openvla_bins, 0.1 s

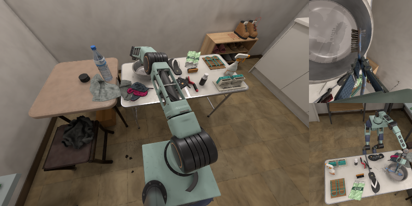R -42 -406 981, 33 -19 92, -37 -93 -6, 9. Base. Camera 729, 0 -55 -83

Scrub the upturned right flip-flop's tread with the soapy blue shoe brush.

128 135 138 128 128 128 0 128 128 128
